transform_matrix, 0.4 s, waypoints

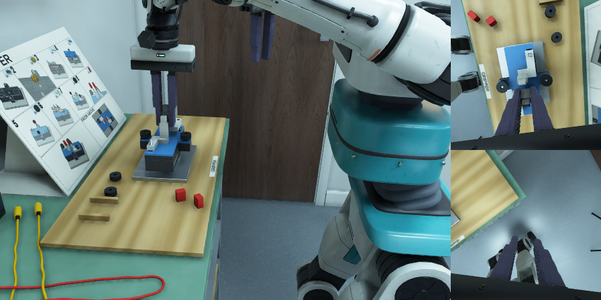R 301 -302 209, 0 0 -100, -66 -75 0, 31. L 499 -42 117, 0 0 -100, 100 4 0, 17. Base. Camera 278 780 469, 9 -89 -45, -99 -11 3
right matrix: 0.751 -0.661 0.001 0.301 -0.661 -0.751 0.000 -0.302 0.001 0.000 -1.000 0.209; gripper: 0.031
left matrix: -0.042 0.999 0.003 0.499 0.999 0.042 0.003 -0.042 0.003 0.003 -1.000 0.117; gripper: 0.017
base: 0.000 0.000 0.000

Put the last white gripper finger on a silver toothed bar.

right matrix: 0.751 -0.661 0.001 0.301 -0.661 -0.751 -0.001 -0.301 0.001 0.000 -1.000 0.209
left matrix: -0.042 0.999 0.003 0.499 0.999 0.042 0.003 -0.042 0.003 0.003 -1.000 0.108; gripper: 0.000
